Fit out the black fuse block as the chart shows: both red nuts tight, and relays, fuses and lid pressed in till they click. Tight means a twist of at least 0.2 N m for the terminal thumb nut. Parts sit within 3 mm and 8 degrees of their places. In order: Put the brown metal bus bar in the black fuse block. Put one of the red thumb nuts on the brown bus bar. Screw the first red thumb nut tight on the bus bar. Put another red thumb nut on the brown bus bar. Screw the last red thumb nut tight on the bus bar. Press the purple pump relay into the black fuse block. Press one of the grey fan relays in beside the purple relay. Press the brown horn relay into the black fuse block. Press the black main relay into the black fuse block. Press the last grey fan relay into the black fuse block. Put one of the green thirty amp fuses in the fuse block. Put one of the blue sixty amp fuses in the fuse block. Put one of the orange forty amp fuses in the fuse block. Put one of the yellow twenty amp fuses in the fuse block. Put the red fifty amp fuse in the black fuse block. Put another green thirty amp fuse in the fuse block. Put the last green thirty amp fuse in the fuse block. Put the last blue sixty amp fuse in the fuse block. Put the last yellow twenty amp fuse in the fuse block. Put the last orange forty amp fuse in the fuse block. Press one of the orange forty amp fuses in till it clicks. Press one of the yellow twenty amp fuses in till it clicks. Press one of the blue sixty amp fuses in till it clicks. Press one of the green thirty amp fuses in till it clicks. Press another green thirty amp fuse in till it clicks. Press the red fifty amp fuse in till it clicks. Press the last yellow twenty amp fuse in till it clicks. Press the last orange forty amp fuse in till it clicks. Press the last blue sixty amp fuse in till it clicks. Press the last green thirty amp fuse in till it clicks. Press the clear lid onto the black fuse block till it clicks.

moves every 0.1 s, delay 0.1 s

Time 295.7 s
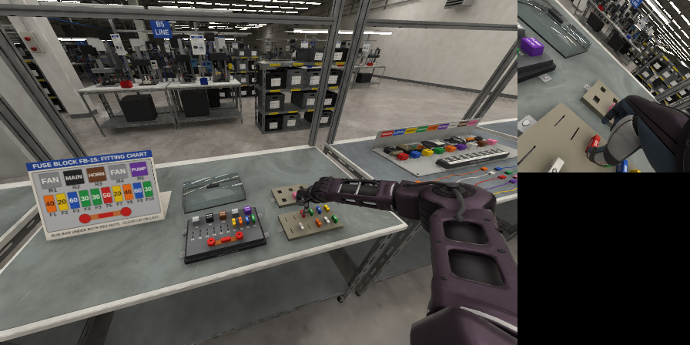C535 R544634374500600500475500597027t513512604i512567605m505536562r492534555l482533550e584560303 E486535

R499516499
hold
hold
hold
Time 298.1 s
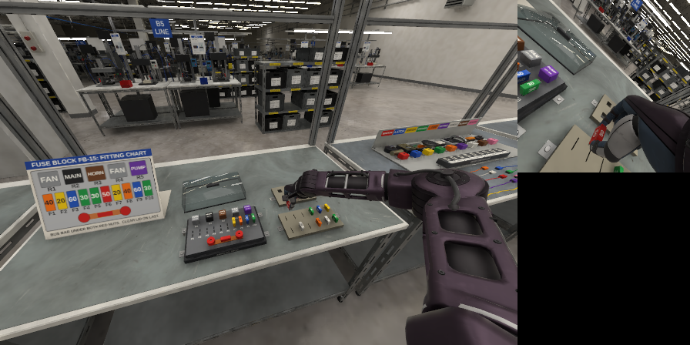C536 R521623369500600500475500597013t513521604i513557605m506537554r492534549l482533544e576554309 E486535

R445500487e466499518
R444500486
R444499486
R445499486
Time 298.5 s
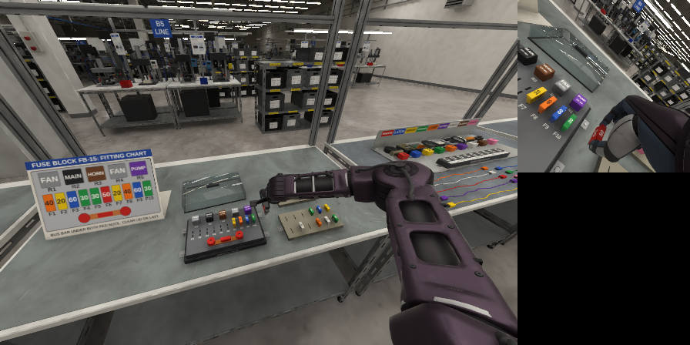C536 R498624364500600500475500597013t514521604i513557605m506537553r492535548l482534544e560555316 E486535

R446500486t502528489r499501499l500501499e457502511
R445502486e454503509
R449504488501500501500e456505506
R465515491
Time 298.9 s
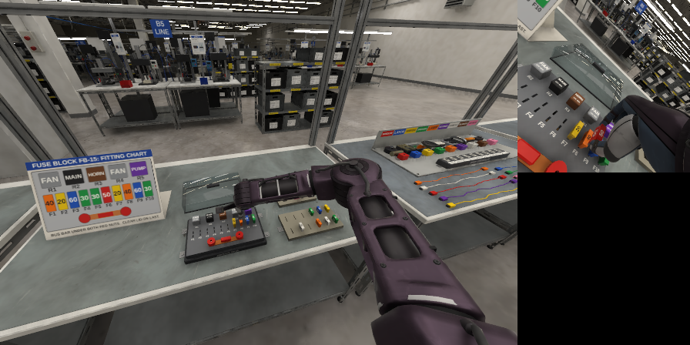C536 R475624358500600500475500597013t514521604i513557605m506537553r491535547l482535543e540557320 E486535

R483523495
R494517497
hold
hold
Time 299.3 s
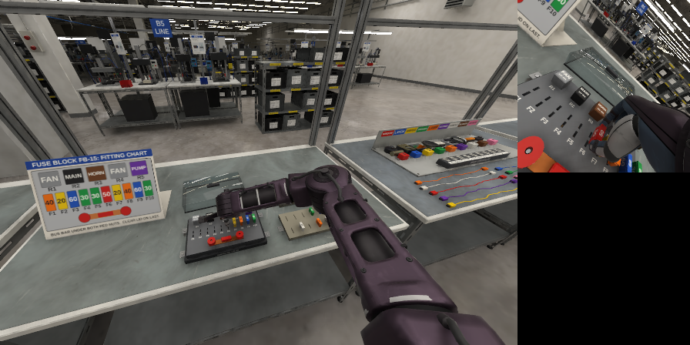C536 R468631357500600500475500597013t514521604i513557605m506537553r491535547l482535543e536561320 E486535

R499500499
R499500499
hold
hold
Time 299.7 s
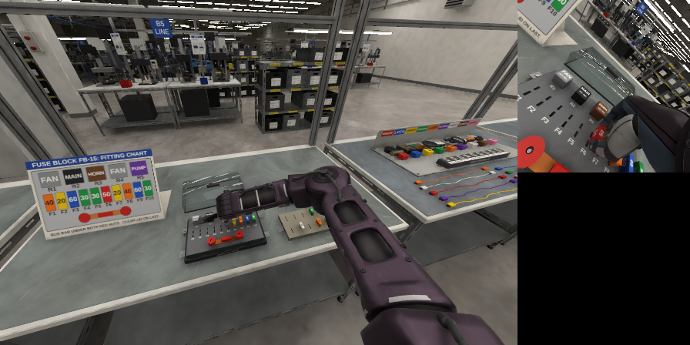C536 R468631357500600500475500597013t514521604i513557605m506537553r491535547l482535543e536562320 E486535

R500500500499498500500
R500502500499496500500
R500505500499497500500
R500506499
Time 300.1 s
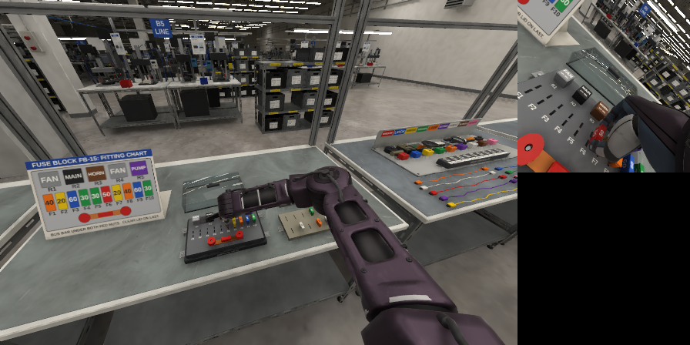C536 R468632357499600499471501596013t514521604i513557605m506537553r491535547l482535543e536562320 E486535

R499506498
R499506498
hold
hold
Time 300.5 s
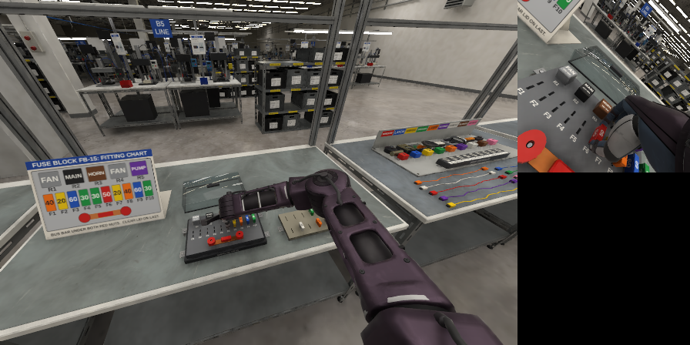C535 R468634357499600499471501596013t514521604i513557605m506537553r491535547l482535543e536564320 E486535

R499502499
hold
Rt501521493i504477492
Rt500507498i501492498
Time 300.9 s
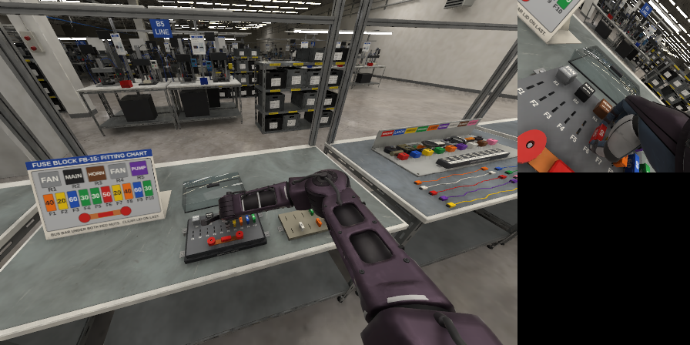C535 R468634357499600499471501596013t514521604i514557605m506537553r491535547l482535543e536564320 E486535

R500501499t500499500i499501500
Rt499497500i498503500
Rt499495500i499505500
Rt499491500i500509500m500499504r500500503l500499503
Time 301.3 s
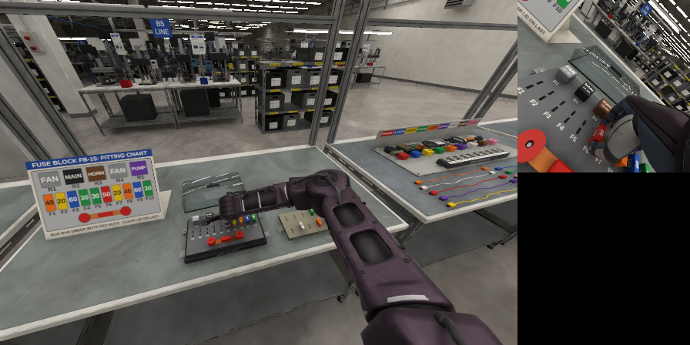C536 R468635357499600499471501596018t514518604i513560606m506537553r491535547l482535543e536564320 E486535

Rt499493500i500507500m500500505r500499503
Rt499496500i500504500m500500506r500499506l501498505
Rt499500500m500500505r500500504l500500503
Rm500500504r500500503
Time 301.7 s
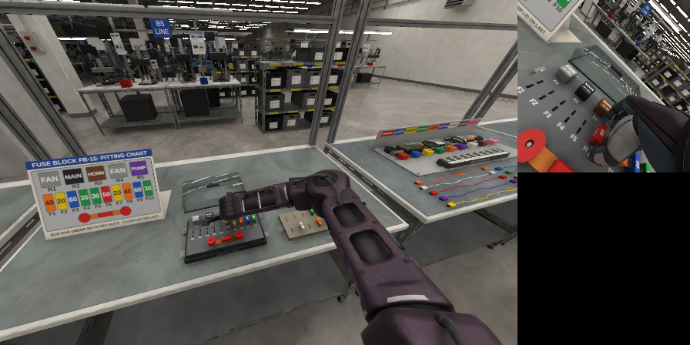C536 R468635357499600499471501596027t513512604i513567606m506537559r491534552l482533547e536564320 E486535

Rr500500502l500500501
R499498499m500500502l500500501
R500496499r500500502
R505486500l500500501
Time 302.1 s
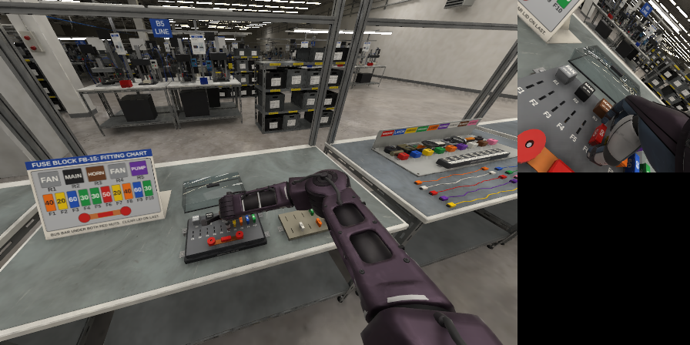C536 R468634357499600499471501596027t513512604i513567606m506537562r491534554l481534548e536563320 E486535

R513478502r500500501
R529481505r500499501e527483499
R543489509500501500500
R550495511
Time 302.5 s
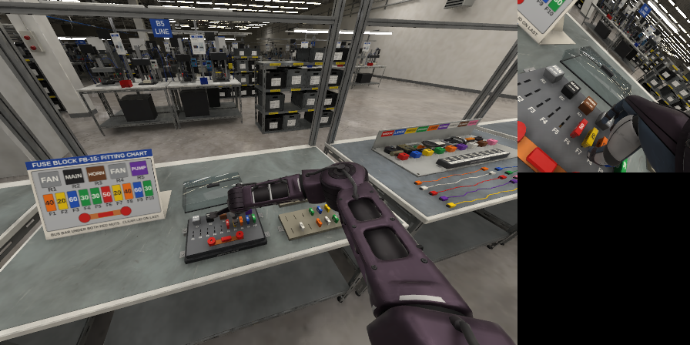C536 R480627360499600499472501596027t513512604i513567606m506537562r491534556l481534549e548558319 E486535

R552499511
R551500510e540496489
R550500510501501499500e538496487
R549499510e534497486
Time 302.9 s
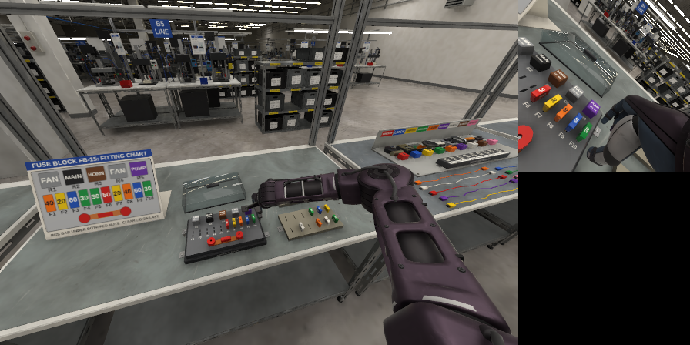C536 R501627365499600499473500596027t513512604i513567606m506537562r491534556l481534549e565557314 E486535

R551499511
R550499511
R550500511500501500500
R549499510
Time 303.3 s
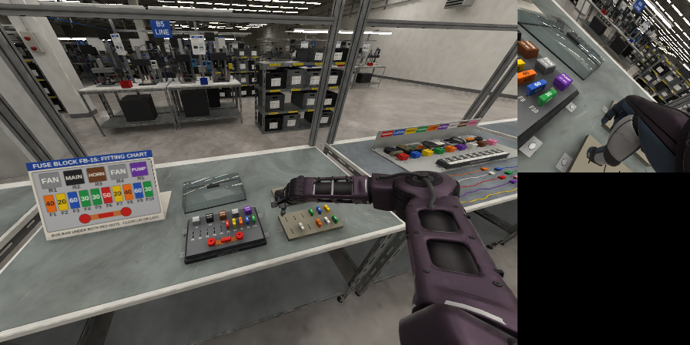C536 R524628370499600500474500596027t513512604i513567606m506537562r491534556l481534549e578557307 E486535

R550499510
R550500510500501499500
R548502510
R541512509e507501495
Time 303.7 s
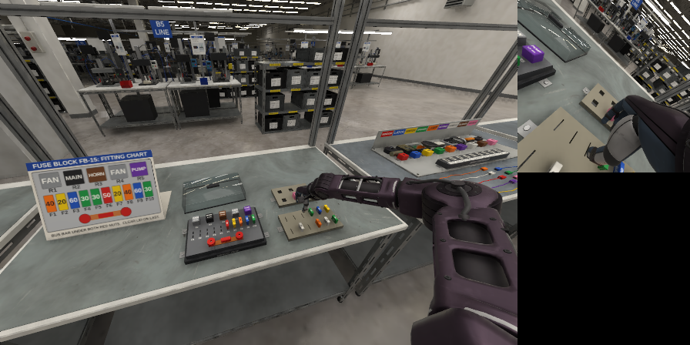C536 R545628375500600499475500597027t513512604i513567606m506537562r491534556l481534549e586557301 E486535

R530524506e500507500
R516528504e495511504
R505525500
R499514499
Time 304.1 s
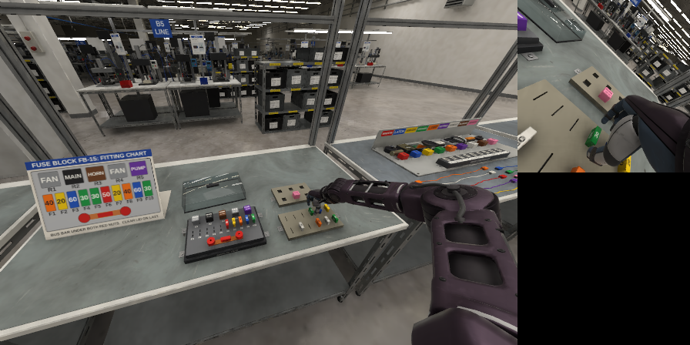C536 R554638377500600499475501597027t513512604i513567606m506537562r491534556l481534549e585560302 E486535

hold
hold
hold
Rt500505500i499495500l501499501
hold
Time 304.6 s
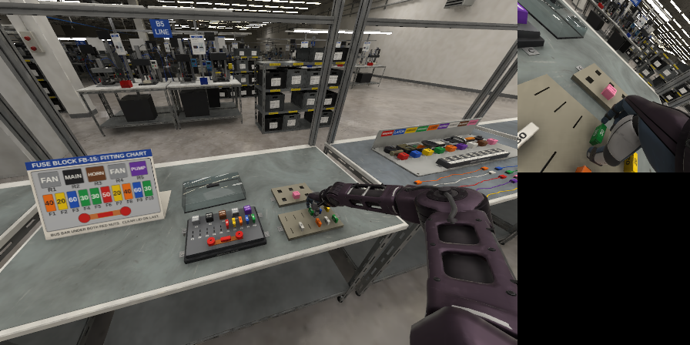C536 R554639377500600500475500597026t513513604i513566606m506537562r491534556l481534549e584561302 E486535

Rt500505500i500494500
Rt500504500i500494500
Rt500504500i500493500
Ri500493500
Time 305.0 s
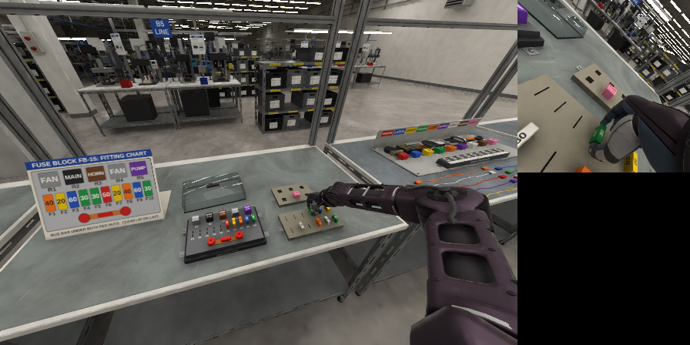C536 R554639377500600500475500597017t513519604i512559606m506537562r491533556l482533550e584561302 E486535

Rt500504500i500499499
Rt500505499i501492498
Rt501516496i503481494m500500498r500500498l500500498
Rt503526491i505471489m500500497
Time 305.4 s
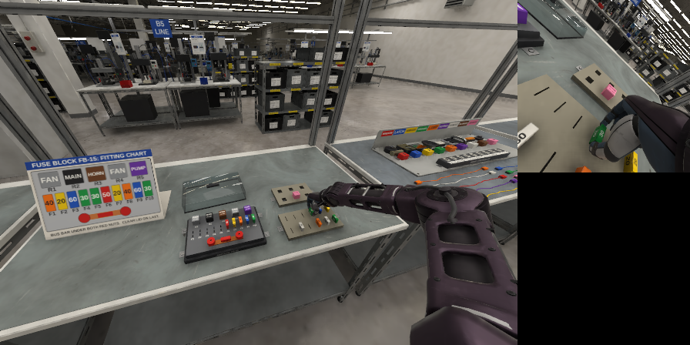C536 R554639377500600500475500597014t513520604i512557605m506537562r491533556l482533550e584561302 E486535

R499498499t503528489i506470487r500500497l501500498
R499489498t503529489i506470487m500500497l501501498
R498478498501500500500m500500497r500500498e509496492
R492467497r500500498l500500498
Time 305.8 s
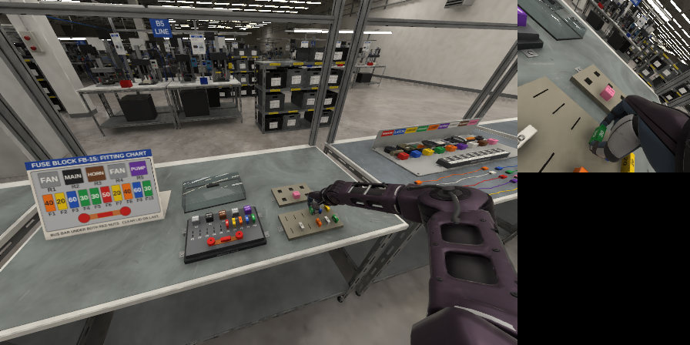C536 R554635377500600500475500597013t513521604i512556605m506537558r492533553l482534547e586560301 E486535

R483462495m500500497r500500498l500500498
R468471492
R455486489m500500497r500500498l500500498
R448495488
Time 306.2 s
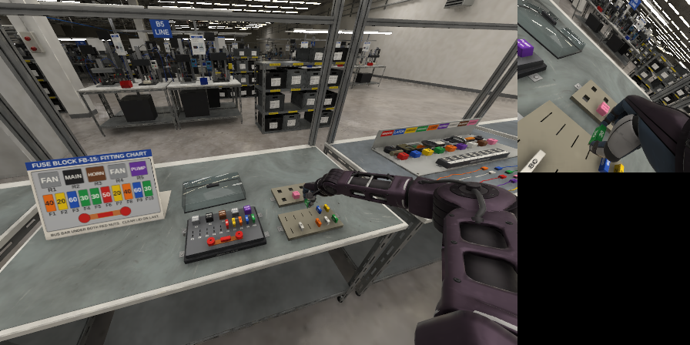C535 R541624374500600501475499597013t513521604i512556605m506537555r492533551l482534545e586556301 E486535

R448499487m500500498r500501498l500501498e481497515
R448500487
R448499486
R448499486m500501499r500501499l500501499
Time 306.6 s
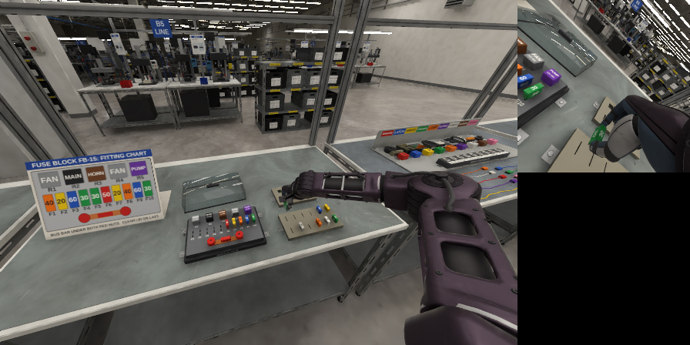C536 R520623369500600500475500597013t513521604i512556605m506537553r492534549l482534543e577556308 E486535

R448499487e470502517
R448500487e466501517
R447500487e463501516
R448499487r500501499e462502514
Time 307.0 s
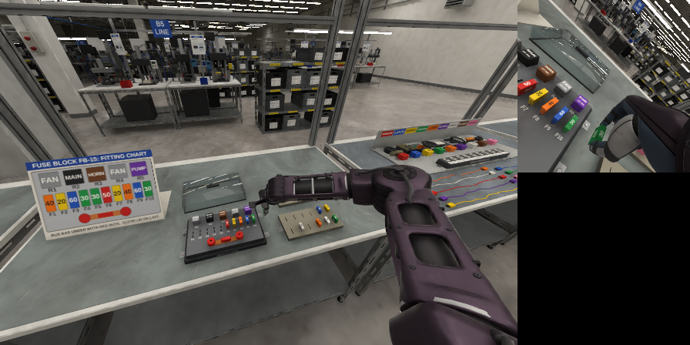C536 R497624363500600500475500597014t513521604i512556605m506538553r492535548l482535543e562557315 E486535

R449499487e461502512
R449499487e459502510
R449500487e457503508
R449502486
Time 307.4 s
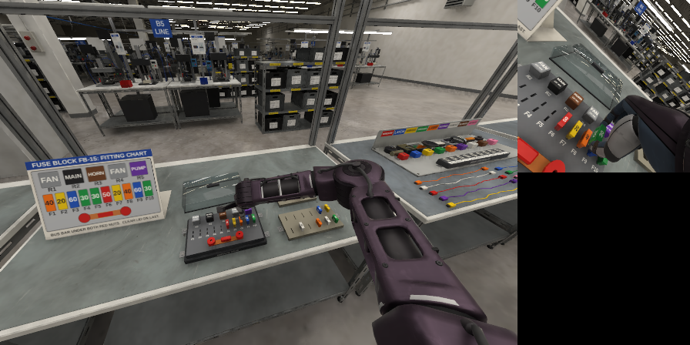C536 R475623358500600500475500597014t513521604i512556605m506538553r492536547l482535542e544557320 E486535

R453506488
R468516491
R485522495
R496516498
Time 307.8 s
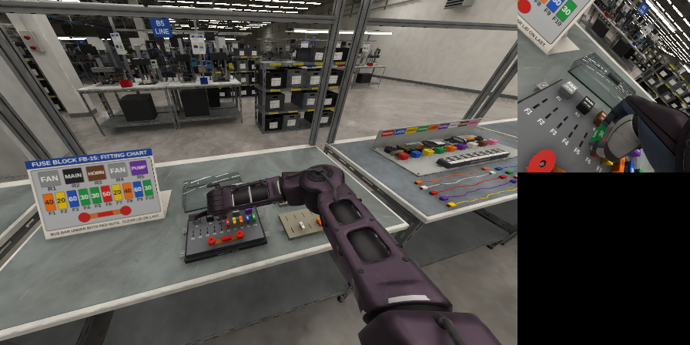C536 R462629355500600500475500597014t513521604i512556605m506538553r492536547l482535542e531562320 E486535

hold
hold
hold
R499501500499500501500
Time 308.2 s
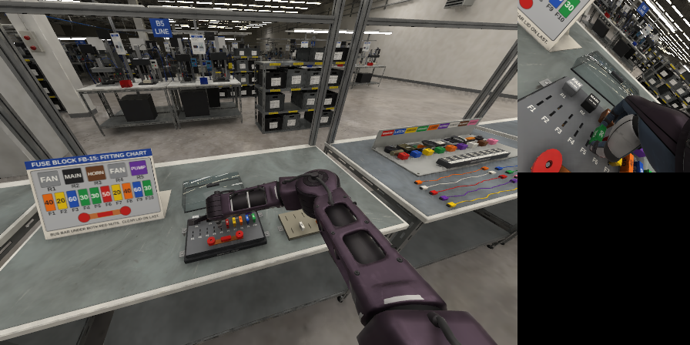C536 R461631355500600500475500597014t513521604i512556605m506538553r492536547l482535542e531564320 E486535

R500502501498499501500
R500504500
R499506499
R499506499
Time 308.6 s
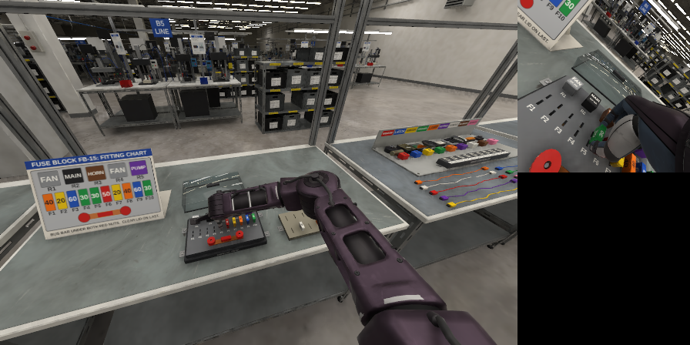C536 R461633356499600498474502596014t513521604i512556605m506538553r492536547l482535542e531565320 E486535

R499506499
hold
hold
R500502499
